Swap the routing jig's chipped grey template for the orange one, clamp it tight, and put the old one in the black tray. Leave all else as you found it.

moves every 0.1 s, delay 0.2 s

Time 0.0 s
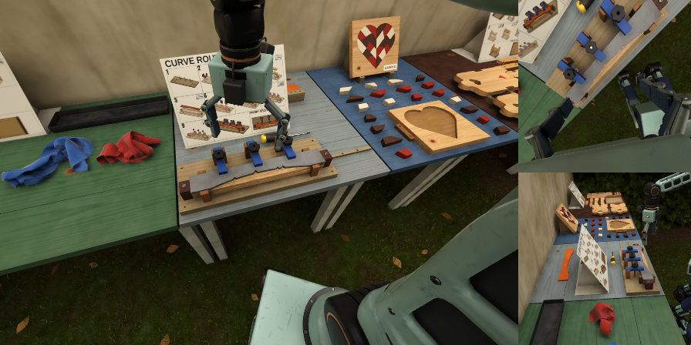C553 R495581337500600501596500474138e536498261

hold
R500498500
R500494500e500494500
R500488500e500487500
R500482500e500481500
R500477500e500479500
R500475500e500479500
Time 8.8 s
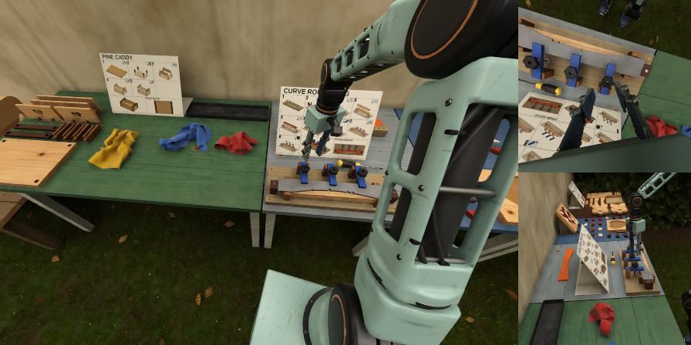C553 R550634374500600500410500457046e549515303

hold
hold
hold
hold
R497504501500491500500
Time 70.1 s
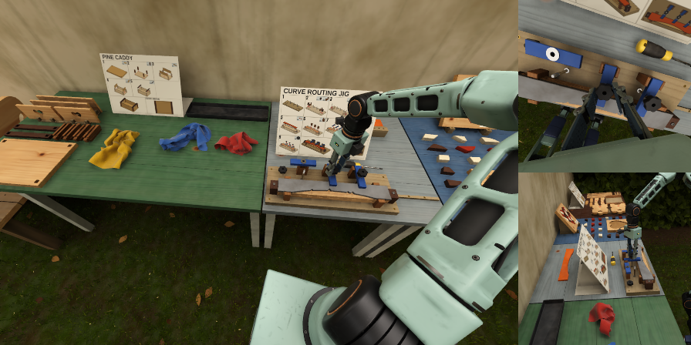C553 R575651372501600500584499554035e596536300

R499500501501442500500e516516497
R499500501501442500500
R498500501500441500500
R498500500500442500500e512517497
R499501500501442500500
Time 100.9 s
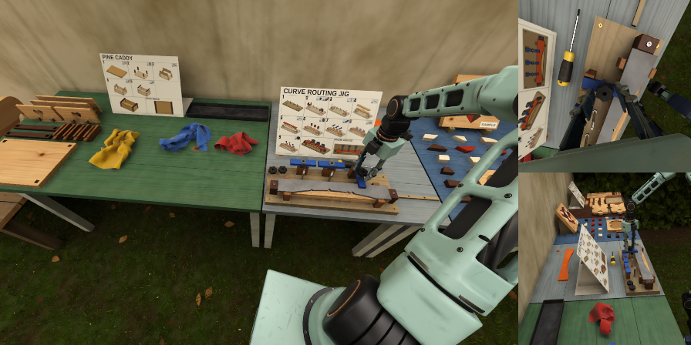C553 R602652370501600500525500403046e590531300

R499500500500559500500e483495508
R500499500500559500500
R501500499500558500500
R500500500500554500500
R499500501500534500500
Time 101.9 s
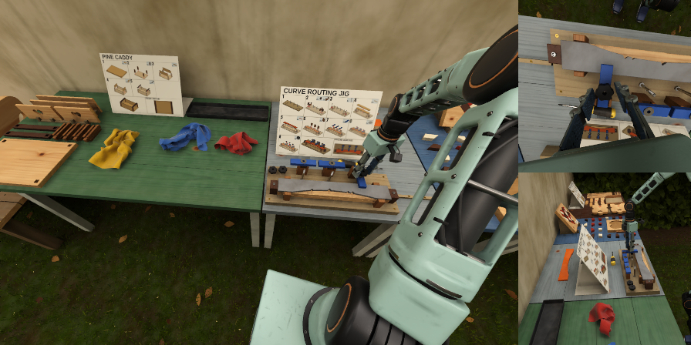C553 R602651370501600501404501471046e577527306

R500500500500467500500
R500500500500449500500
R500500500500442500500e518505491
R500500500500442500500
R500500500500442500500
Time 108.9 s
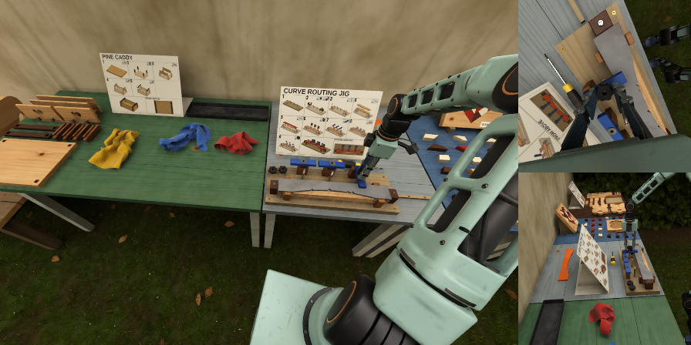C553 R602651370502600500477500403035e586529302

R500500500500442500500
R500501500500441500500e519511491
R500501500500441500500
R500501500500441500500
R500501501499442500500
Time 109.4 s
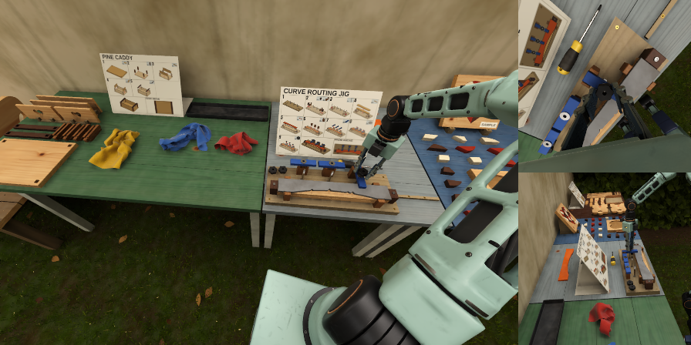C553 R602651370502600501584499446035e597534296

R500501501499442500500e517514493
R500501501500441500500
R500501501500441500500
R500501501500441500500e515515493
R500501500500441500500
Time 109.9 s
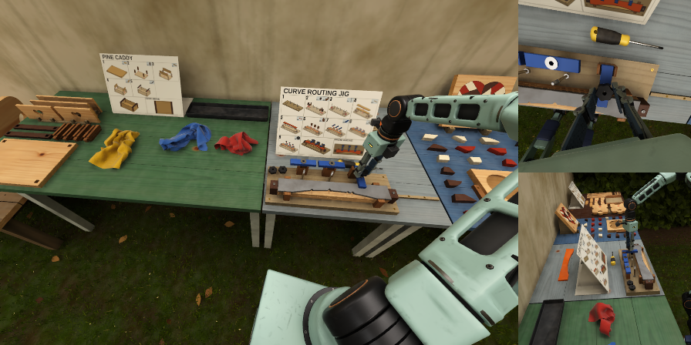C553 R602652370501600500586499551035e606541293

R499501500501442500500
R499501500501441500500e513515494
R499501500500441500500
R499501500500442500500e511516495
R499501500500441500500
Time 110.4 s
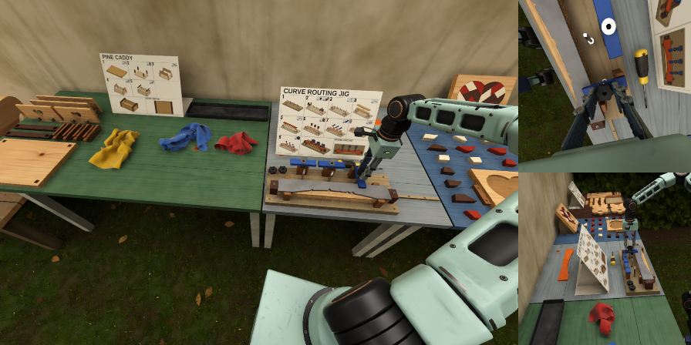C553 R602652370501600500491500600035e613549289

R499501500500441500500
R499500500500446500500e509515496
R499501500500466500500
R500501500500488500500
hold
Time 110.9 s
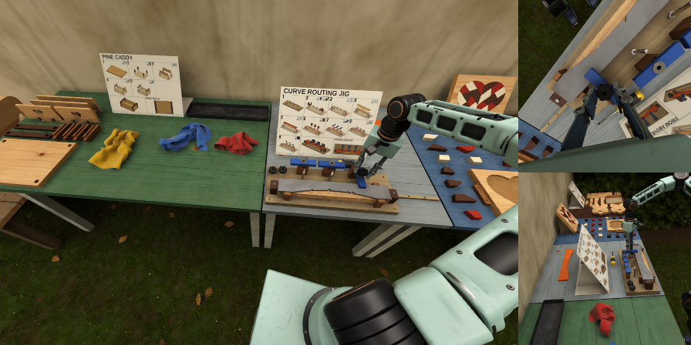C553 R602652370501600500413501550035e617556288

hold
R499501500500506500511
R499501500500515500500
R500500500500533500500
R500499500500550500500
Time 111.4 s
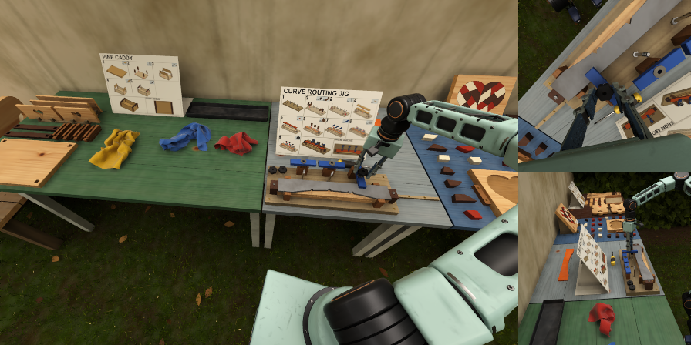C553 R602652370501600500416501554040e617556288

R500499500500557500500e492486502
R500500500500559500500
R500500500500559501500e491487503
R500500501501558500500
R500500500500558500500e489486504
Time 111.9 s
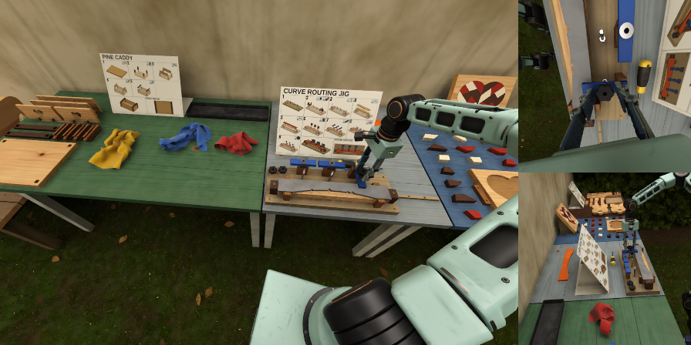C553 R602652370501600500498500600046e613549289

R500500499500558500500
R500500500500559500500e488487506
R500499500500559500500
R500500500500558501500
R500500500500558501500e486489507
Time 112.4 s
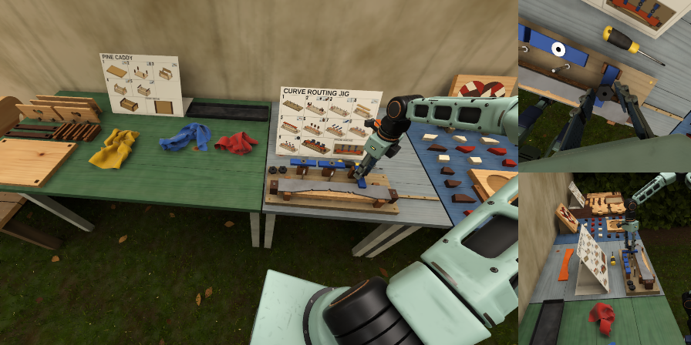C553 R602652370502600500589498545046e607541292

R500500500500559500500
R500500500500558500500e484489507
R500499500500558500500
R501499500500558500500e484491508
R500500500500558500500
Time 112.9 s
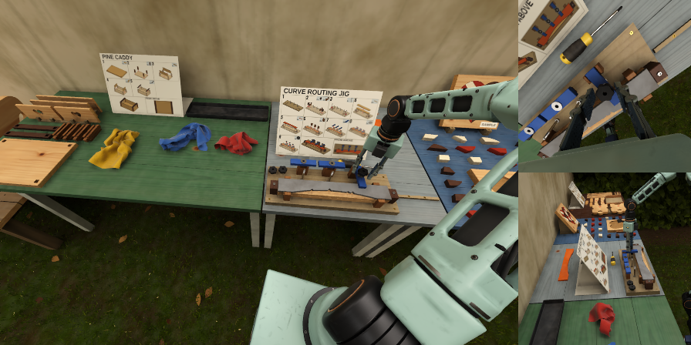C553 R602651370501600500580499440046e598534296

R500500500500558500500
R500500500500559500500e484493508
R500500500500558500500
R500500500500558500500
R500499500500559500500e484495508
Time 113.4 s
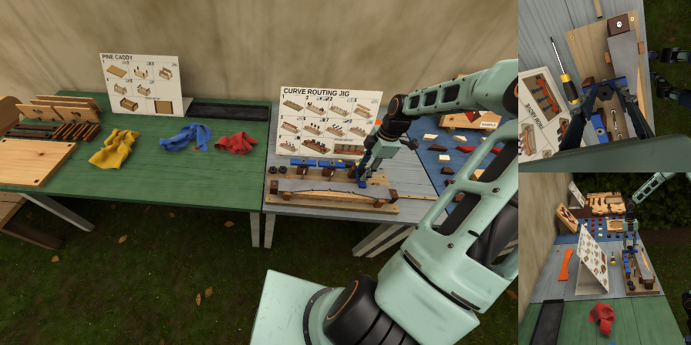C553 R602651370501600500481500402046e589530300

R500500500500559500500
R500500500500554500500
R499500500500533500500
R500500500500511500500
hold
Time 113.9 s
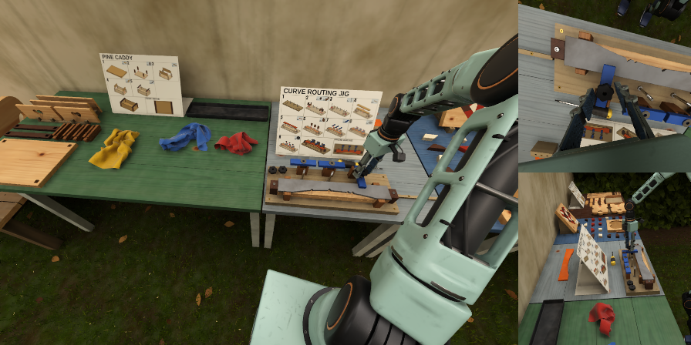C553 R602651370500600501405501470046e579527305

hold
R500500500500494499478
R500500500500485499500
R500500500500466500500e513503494
R500500500500450500500
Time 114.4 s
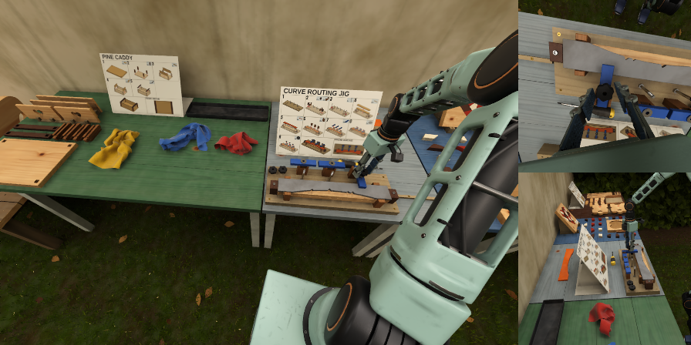C553 R602651370501600501408501461040e579527305

R500500500500443500500
R500500500500442500500e519506491
R500500500500441500500
R500500500500441500500
R500500500499441500500e519509492
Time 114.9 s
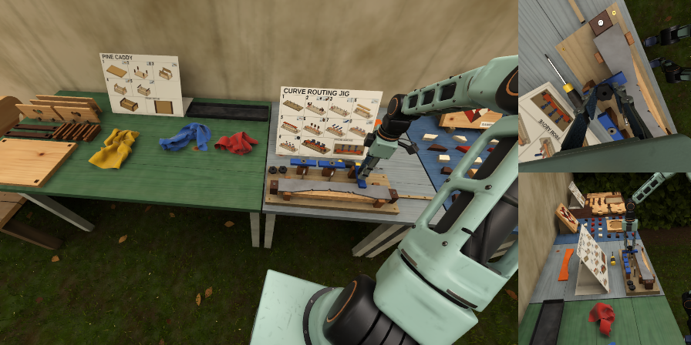C553 R602651370502600501487501401035e588529300

R500500500499441500500
R500500500499442500500
R500500500499441500500
R500500500499441500500e518513493
R500500500500441500500
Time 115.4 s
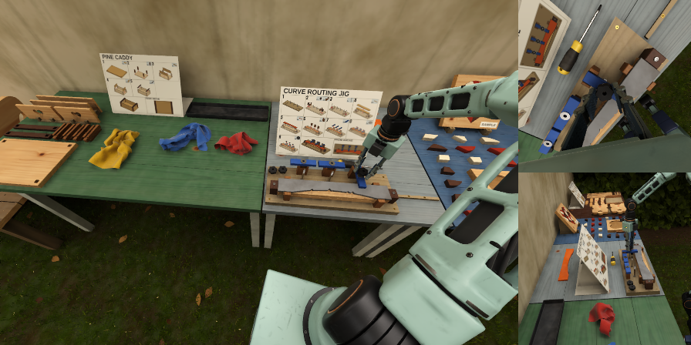C553 R602651370501600501577499436035e596533297

R500500501500442500500
R500500501500442499500e515514494
R500500501500441499500
R500500500500442500500
R500500500500441500500e513514494
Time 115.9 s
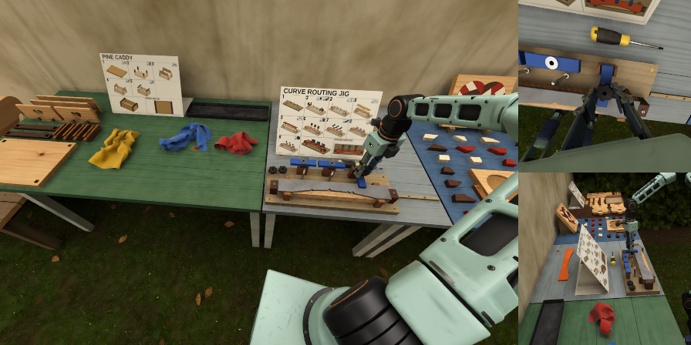C553 R602651370501600500586499552035e606541292

R499500500501442500500
R499500500501442500500
R500500500500441500500e512515495
R500501500500441500500
R500501500500442500500e510516496
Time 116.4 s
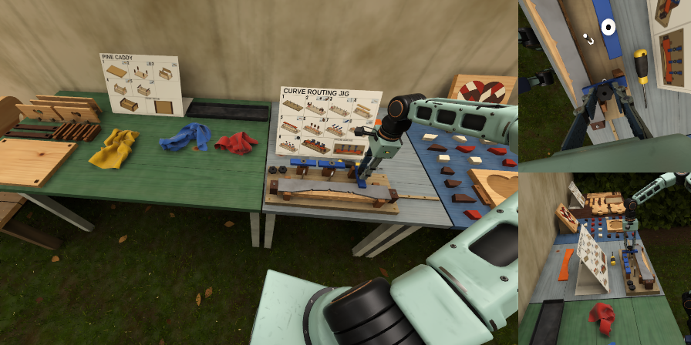C553 R602651370501600500502500600035e612547290

R500500500500442500500
R500500500500446500500
R500499500500467500500e505509498
R500497500
R500497500500498500500
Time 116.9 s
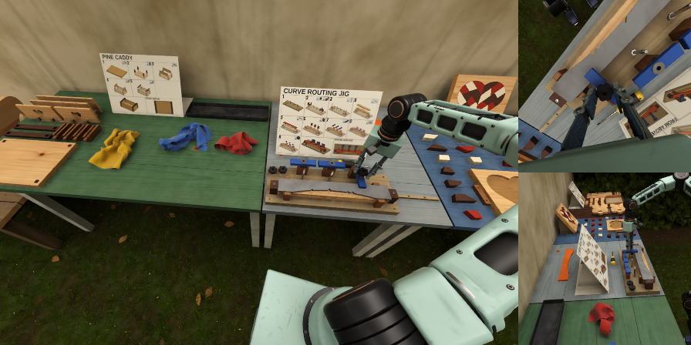C553 R602651370501600500415501552035e617555288

hold
hold
hold
R500496500
R501490500500502500500
R504485501500507500500
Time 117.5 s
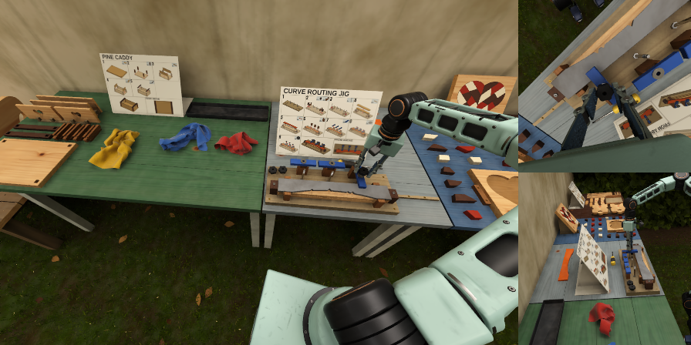C553 R602650370501600500412501548035e617556287

R510485503500515500500
R519491506500527500500
R526497509500539500500e497499505
R531499512500547500500e497502508
R532502511500548500500e496503510
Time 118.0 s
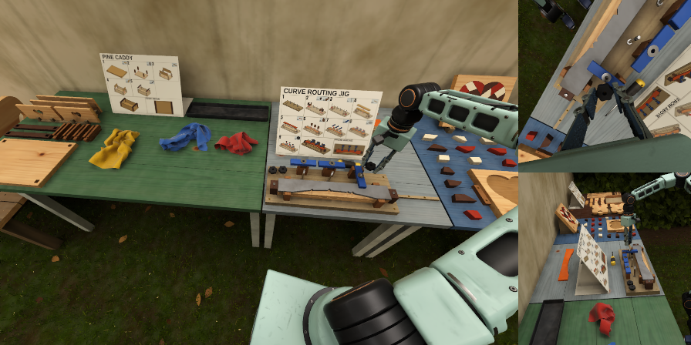C553 R610644372501600500439501579035e615552288

R529508510500543499500e497506510
R523516508501534499500
R514530505501521499500
R506541502500510499500
R501540501
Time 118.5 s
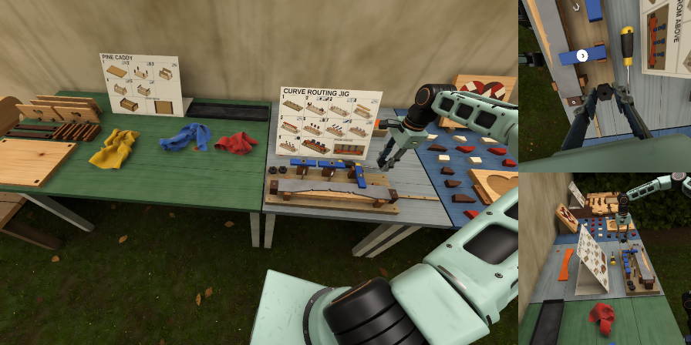C553 R623649377501600500503500600035e614556292

R500532501501501500500
R500521500501500500500
R500512499e503509500
R500507500
R500506500
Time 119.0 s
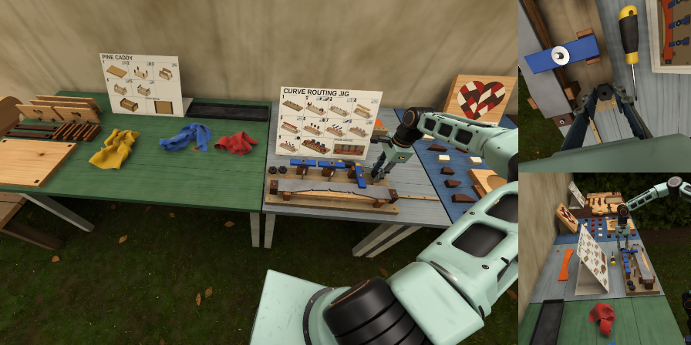C553 R624667377501600500508500600035e616565296

R499504500
hold
hold
hold
R501500500500500500511
hold
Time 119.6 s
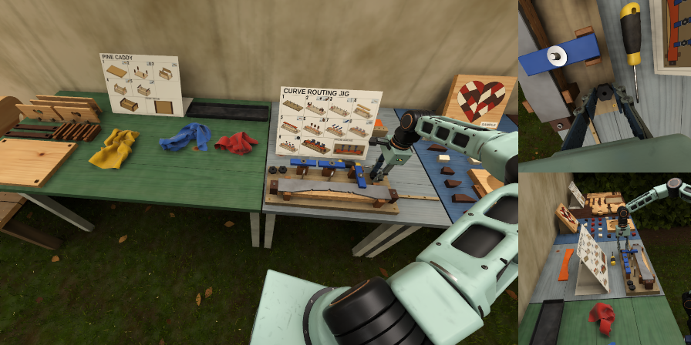C553 R624669377501600500508500600035e616566296

hold
hold
hold
hold
R499488500
R499475500
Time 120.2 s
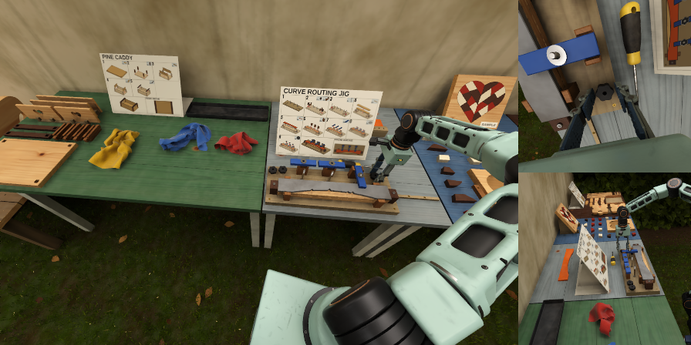C553 R624669377501600500508500600046e616566296

R500459500500502500500
R498451499500506500500e496475491
R492459497500517500500
R485474495499530501500
R479488493499542501500
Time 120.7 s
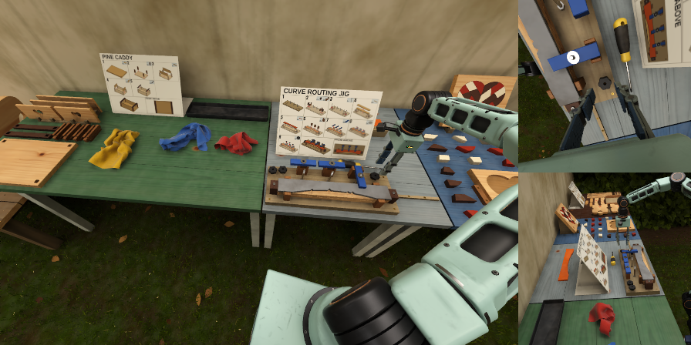C553 R623650377502600501516499599046e615557293

R475497492500550500500
R475500491500553500500e487478499
R475500491500555501500e486479500
R476501491500552501500e485480502
R478504492500545501500e485483503
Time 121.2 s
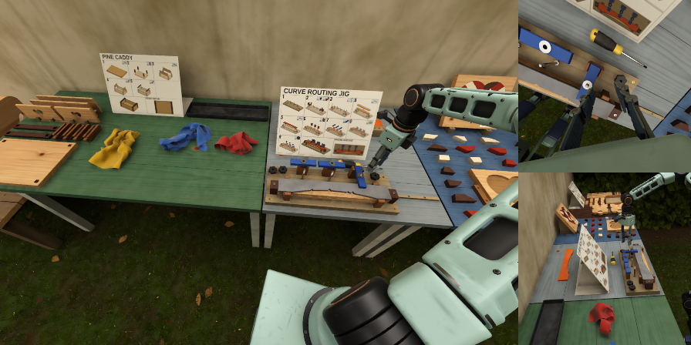C553 R611645373502600501586498551046e608543291

R485514495500531501500e491494506
R492522497499518501500e498505508
R497521499499508500500
R499515500500502500500
R500511500
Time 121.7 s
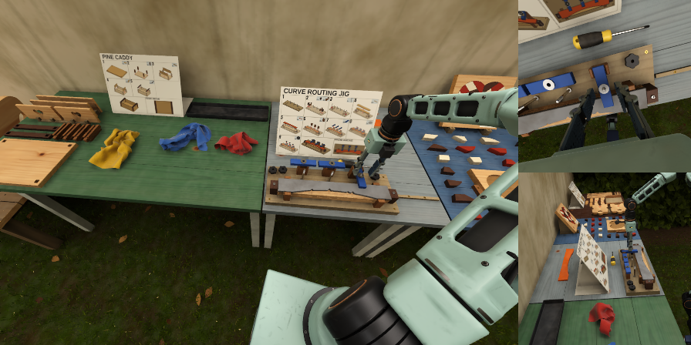C553 R602653370502600500600498491046e602538295

R501510500
R500506500
hold
hold
hold
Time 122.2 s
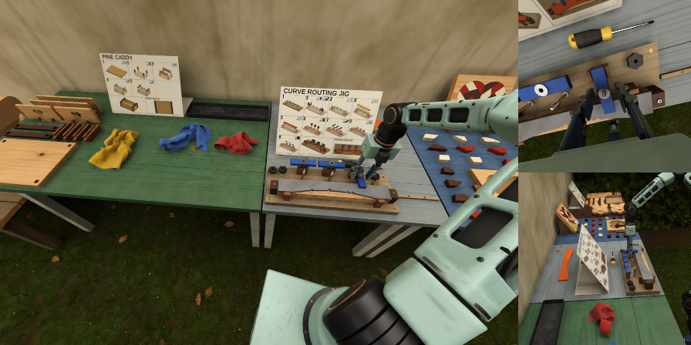C553 R603657370501600500600499491046e603540296

R500499500
R500498500
hold
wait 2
R500500500500500500468
hold
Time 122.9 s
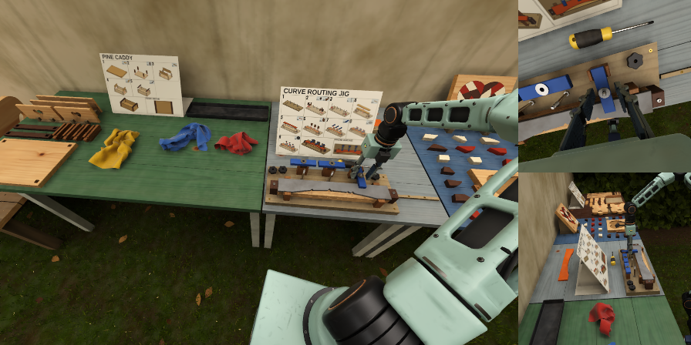C553 R602657370501600500600499491046e603540296

hold
hold
hold
hold
hold
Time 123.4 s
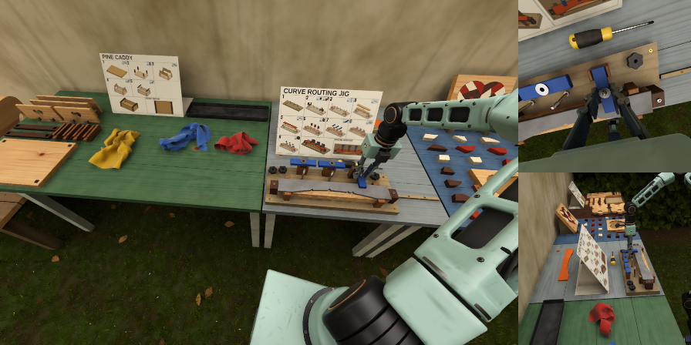C553 R602657370501600500600499491026e603540296

hold
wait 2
R500492500
R500485500
R500480499
R500480500500501500500
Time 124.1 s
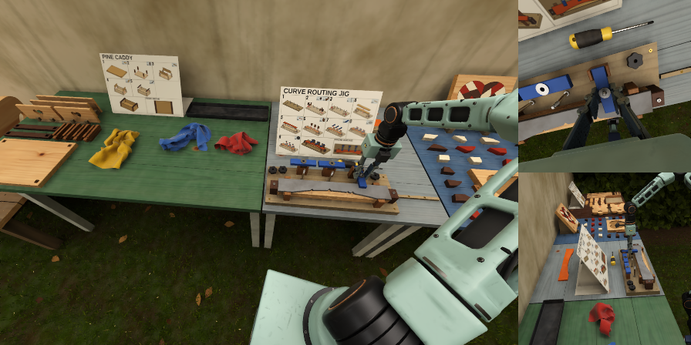C553 R602655370501600501600499491025e602538295

R500483502500506500500
R500488504499514500500
R502494507500527500500e494498505
R502498509500539500500e493499508
R502500510500545500500
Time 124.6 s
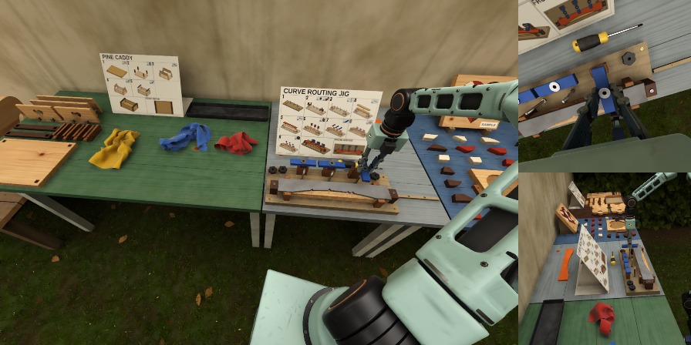C553 R603646371502600500597499476025e599534294

R502500511500547500500
R502500512501548500500
R503500511501547500500e489500511
R503500510500545500500e490502511
R502503509500539500500e491502511
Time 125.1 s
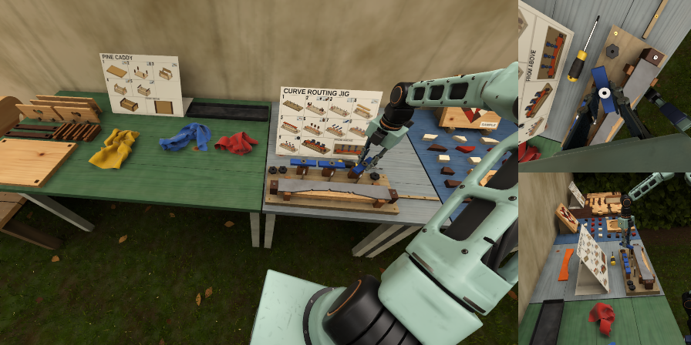C553 R604646377501600500544500410025e593534301

R501510506500527499500e495505510
R500517503500514499500e499507508
R500516501501506500500e501507506
R500510501
R500508500
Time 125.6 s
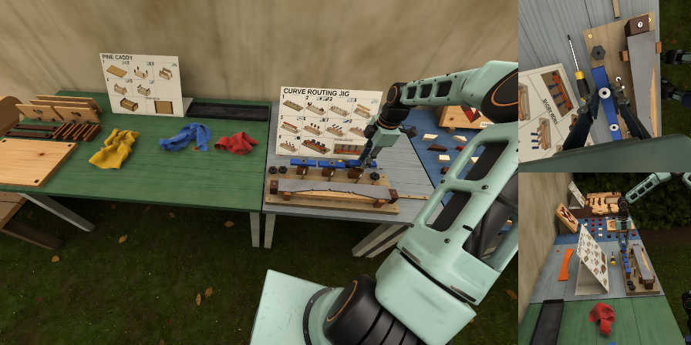C553 R605650380502600500493500400025e590536306

R500507500
hold
R500501500
hold
hold
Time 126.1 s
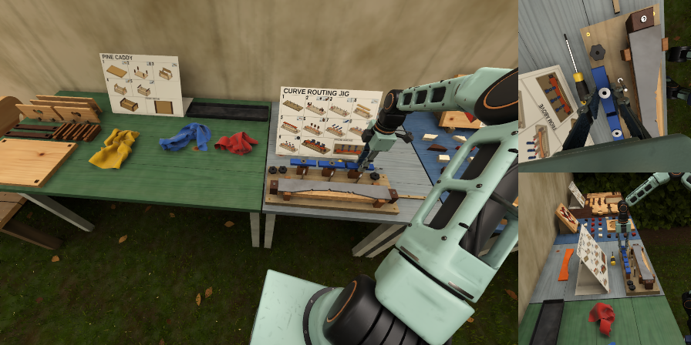C553 R605654380501600501492501400025e591538307

R500501500500500500515
hold
R500501500
hold
hold
hold
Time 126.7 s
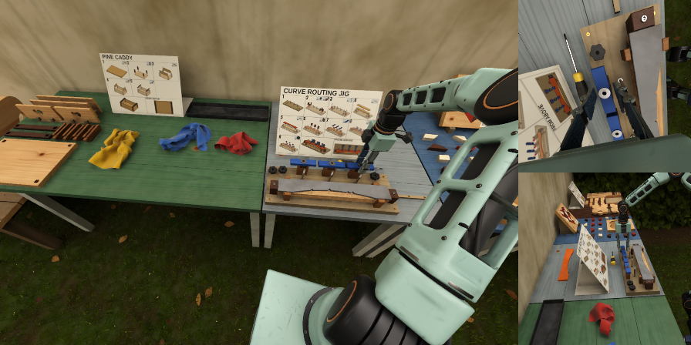C553 R605654380501600501492501400040e591538307

R500491500500500500507
R499483499
R495482496
R488486492
R477492485
R466497478
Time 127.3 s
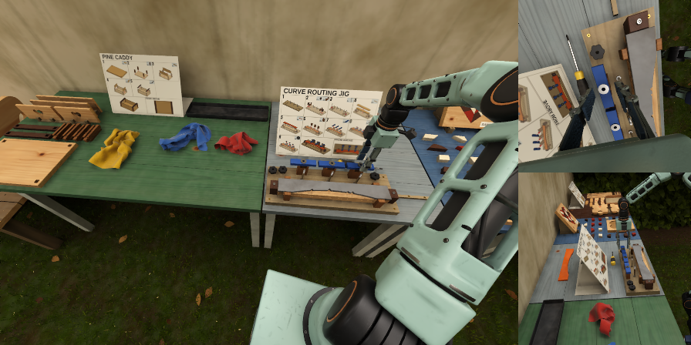C553 R604649379501600501492501400047e589534305

R459500473
R458500472e484479488
R461501473
R465504476
R475511484
